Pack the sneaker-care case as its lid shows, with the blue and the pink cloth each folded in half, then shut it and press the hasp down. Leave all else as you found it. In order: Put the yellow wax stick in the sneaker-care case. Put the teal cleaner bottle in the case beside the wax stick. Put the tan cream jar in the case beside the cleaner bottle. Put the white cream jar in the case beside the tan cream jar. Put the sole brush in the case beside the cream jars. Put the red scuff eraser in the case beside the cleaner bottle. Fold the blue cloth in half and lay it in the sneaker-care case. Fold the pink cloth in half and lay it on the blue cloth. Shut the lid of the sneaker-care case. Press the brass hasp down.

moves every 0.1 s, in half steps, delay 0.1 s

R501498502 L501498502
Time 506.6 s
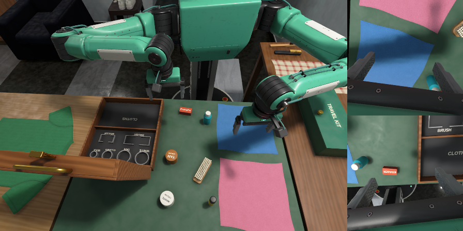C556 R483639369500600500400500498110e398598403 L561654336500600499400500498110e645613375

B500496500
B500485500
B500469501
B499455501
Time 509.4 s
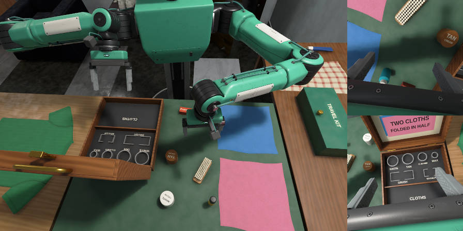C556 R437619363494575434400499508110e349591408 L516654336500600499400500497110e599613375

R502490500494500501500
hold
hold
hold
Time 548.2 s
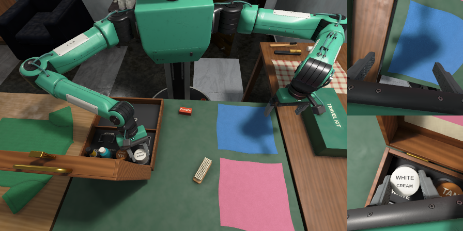C556 R453681324517590461408500460049e363617387 L595656356500600500400500497110e649616430

R500504502
hold
hold
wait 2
R500500502500500500510
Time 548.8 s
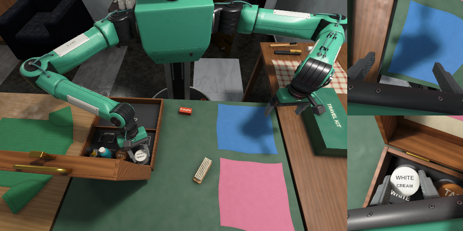C556 R453682324517590461408500460049e363617387 L595656356500600500400500497110e649616430

hold
hold
hold
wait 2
R498478501
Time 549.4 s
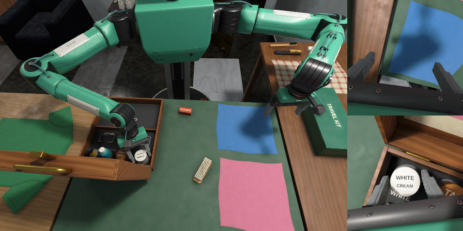C556 R453682324517590461408500460059e363617387 L595656356500600500400500497110e649616430

R502458500502502500500
R526444496506512499500
R558448491511524498500
R588466484516538500500
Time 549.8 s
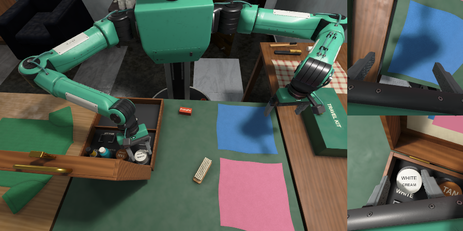C556 R456674323516592463406502465059e365614385 L595656356500600500400500497110e649616430

R607486483521546499500
R615500482523550497500e633494425
R615502482523550497500e634496438
R613500482521550499500
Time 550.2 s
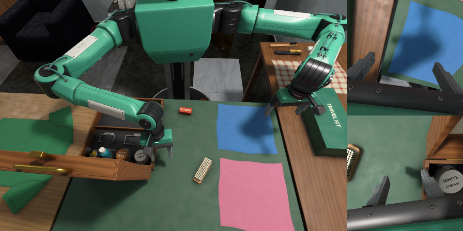C556 R478672319506596474400505498059e387612371 L595656355500600500400500497110e649616430

R613500484521550499503
R613498484521550497500
R611502484521548497500
R598520487519542498500
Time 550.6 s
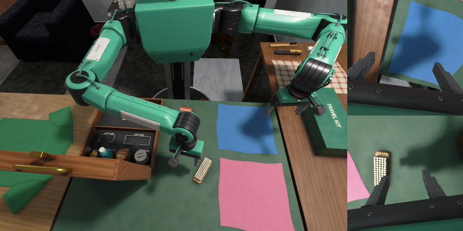C556 R503672315500599490406504534062e416612362 L595656356500600500400500497110e649616430

R574538491515536497500
R538546495509522498500
R511542498502510499500
R498526501
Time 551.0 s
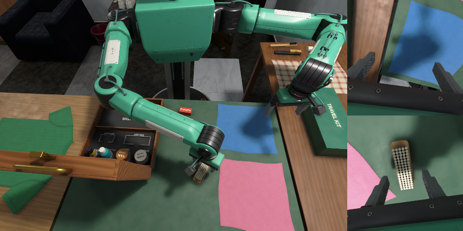C556 R516680313500600500416499554062e437618361 L596656356500600500400500497110e649616430

hold
hold
hold
R495510495
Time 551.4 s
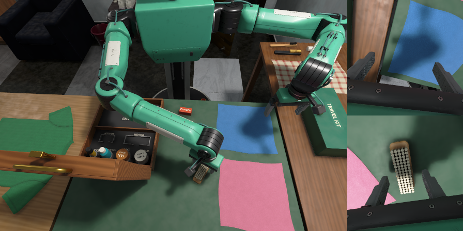C556 R516682313500600500416500554062e437620361 L595656356500600500400500497110e649616430

R492522490500502500500
R494532492
R497528497
R498516500
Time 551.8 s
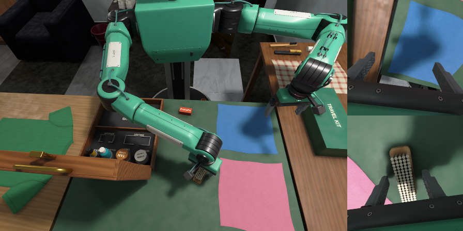C556 R515687311500600500417500555062e438622361 L595656356500600500400500497110e649616430

R500504502
hold
R499498504500500500468
R498498501
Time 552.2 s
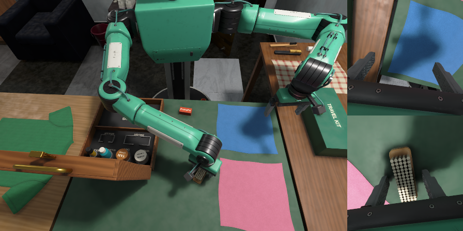C556 R515689311500600500416500555062e438623361 L595656356500600500400500497110e649616430

hold
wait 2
R498498501500500498494
hold
hold
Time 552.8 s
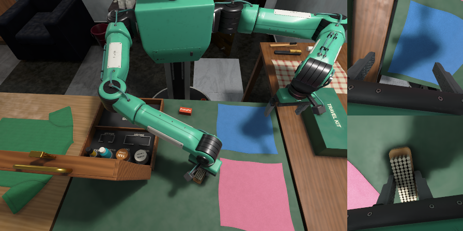C556 R515689311500600500417500555035e438623361 L595656356500600500400500497110e649616430

R498478501
R497452503
R486422509500504500500
R467410519500512500500
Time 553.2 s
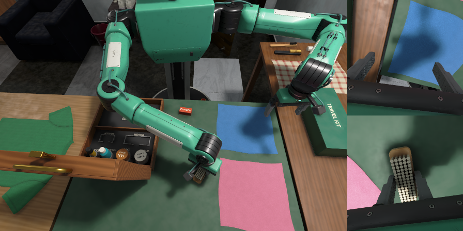C556 R515686311500600500417500555035e438621361 L595656356500600500400500497110e649616430

R430432533500528500500
R402468548500542500500
R386492557500550500500
R383498560502550500500
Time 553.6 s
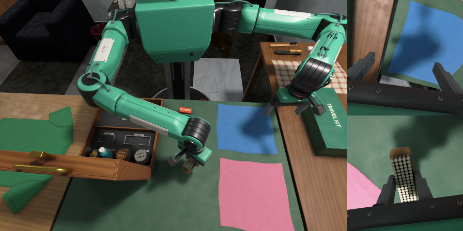C556 R503672317500600499428500569035e421614361 L595656356500600500400500497110e649616430

R383498560502550500500
R383498560502550499500e382496537
R383500560502550499500e386494545
R383500560502550500500
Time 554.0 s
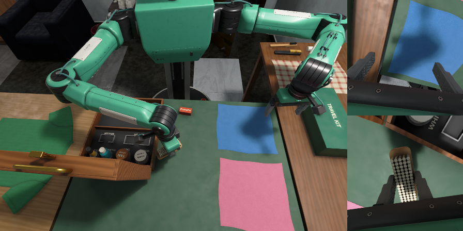C556 R479671329500600499456501590035e395613367 L595656356500600500400500497110e649616430

R383500560502552500500
R383502558500550500500
R397520553500546500500
R415538543502540500500
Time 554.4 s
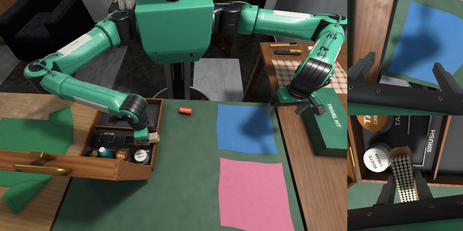C556 R456671341500600499491501600035e372612380 L595656356500600500400500497110e649617430

R450548527502526500500
R479544511500512500500
R498528501
hold
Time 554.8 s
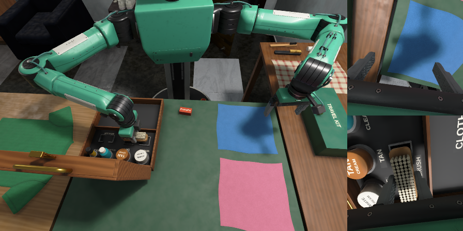C556 R444680347500600500511500599035e362617388 L595656356500600500400500497110e649617430

R500498502500500500500
hold
R500500502
R500506502
R501512502e505500495
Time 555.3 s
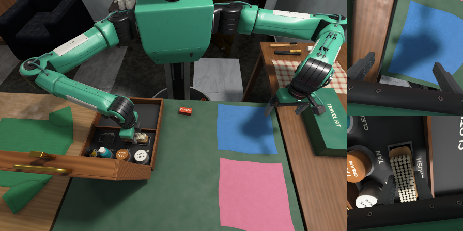C556 R444681347500600500511500599035e362617387 L595656356500600500400500497110e649617430

R500514502
R500510502
R499512504
R500514502
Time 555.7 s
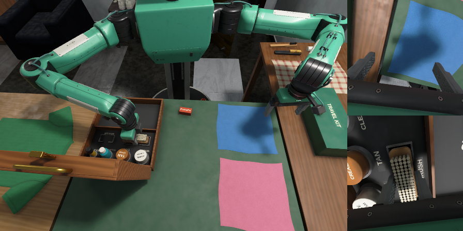C556 R445684347500600500511500599035e362618387 L595656356500600500400500497110e649616430

R500512502
R498506501
R500502502
hold
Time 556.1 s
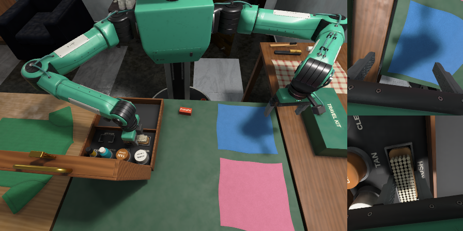C556 R445687347500600500511500599035e363619387 L595656356500600500400500497110e649616430

R500500502
hold
R500500502500500500513
hold
hold
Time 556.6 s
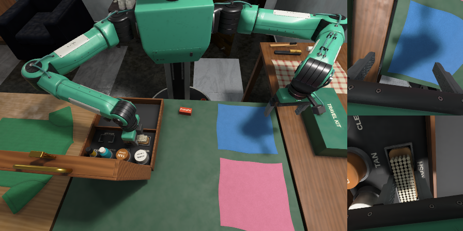C556 R445687347500600500511500599035e363619387 L595656356500600500400500497110e649616430

hold
hold
hold
R498478500
R501456502
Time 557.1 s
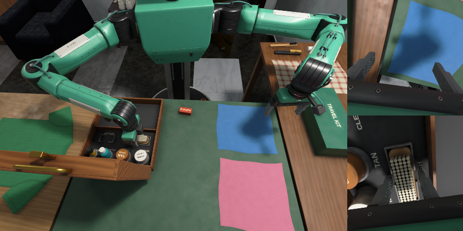C556 R445687347500600500511500599048e363619387 L595656356500600500400500497110e649616430

R521438515498502500500
R545438534500504500503
R572456550500504500500
R592482563500506500500e556490454
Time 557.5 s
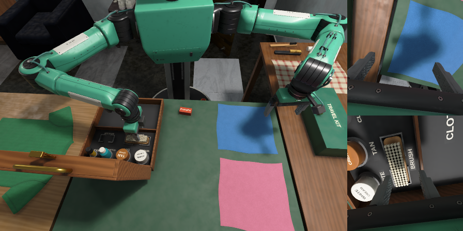C556 R449676350500600500512500599050e364615385 L595656356500600500400500497110e649616430

R600498571500506498500e570494449
R602500574500506498500e581494447
R602500574500506500500
R602496572500506500504
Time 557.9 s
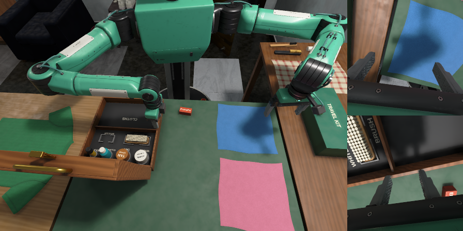C556 R472675365500600500517500599051e378613375 L595656356500600500400500497110e649616430

R602498572500506498500
R600500571500506498504
R593508568500506498500
R581516558500506498500
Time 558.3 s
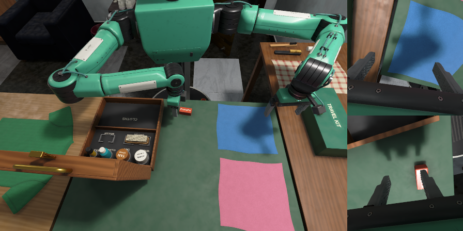C556 R493675380500600500521501598056e400613365 L595656356500600500400500497110e649616430

R547530536e561518486
R517536514e522520495
R500524502e502512499
R496510501
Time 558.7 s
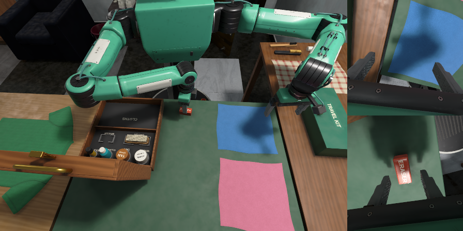C556 R502681386500600500523500597056e414616362 L595656356500600500400500497110e649616430

hold
hold
R496512499
R493526496
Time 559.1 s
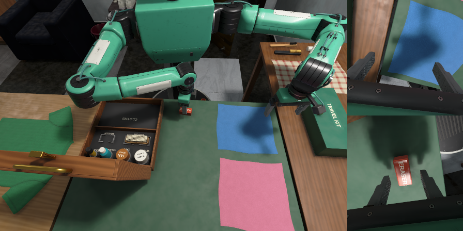C556 R502681386500600500523500597056e413617362 L595656356500600500400500497110e649616430

R493534496
R496530499
R498518501
hold
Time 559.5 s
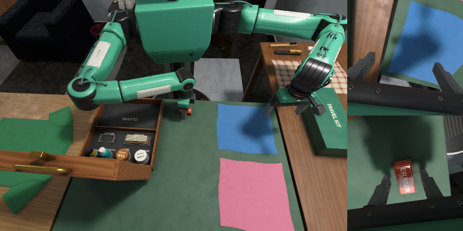C556 R501687385500600500523500597056e413621362 L595656356500600500400500497110e649616430

hold
R498498501500500500469
hold
hold
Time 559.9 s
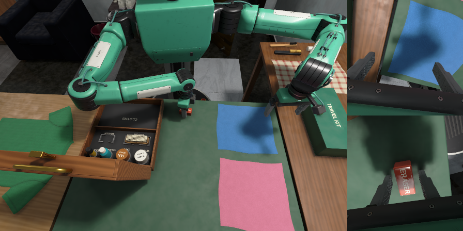C556 R501688385500600500523500597039e413621362 L595656356500600500400500497110e649616430

hold
R500498502500500500495
hold
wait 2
R494478501
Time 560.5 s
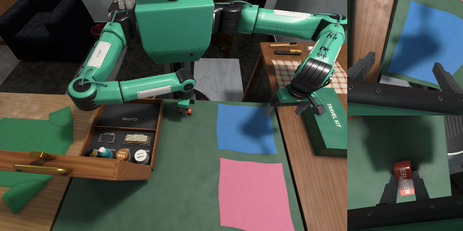C556 R501688385500600500523500597028e413621362 L595656356500600500400500497110e649616430

R486454497
R471426491
R454414485
R424434474500498500500
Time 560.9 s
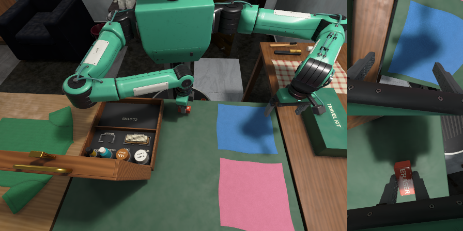C556 R498680384500600500523500597027e409616363 L595656356500600500400500497110e649616430

R398464463500496500500
R381488457500494500500
R380496459500494502500e381500558
R380498459500494502500e385496567
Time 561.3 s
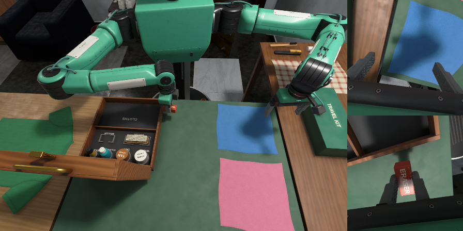C556 R483671378501600500521500598027e387612370 L595656356500600500400500497110e649616430

R379498456
R381500457500496502500
R381498457500494502500
R380500459
